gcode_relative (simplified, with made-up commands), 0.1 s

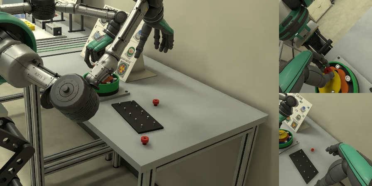R 450 -367 1139, -6 20 -98, 95 30 1, 96, tips 15 -12 123, 21 106 124, 4 106 125, -13 107 122, -28 104 102. L 477 3 962, 0 0 -100, 97 -22 0, 13, tips 27 -34 123, 24 -64 125, 4 -58 124, -10 -43 56, -22 -42 51. Base. Camera -217 -1182 1469, 56 71 -41, 80 -59 7

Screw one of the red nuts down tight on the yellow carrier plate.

T1 G91 G1 X13.5 Y12.4 Z-9.7 A0.8 B-0.3 C2.1 S96.0
T2 G91 G1 X0.0 Y0.0 Z0.0 A0.0 B0.0 C0.0 S0.4
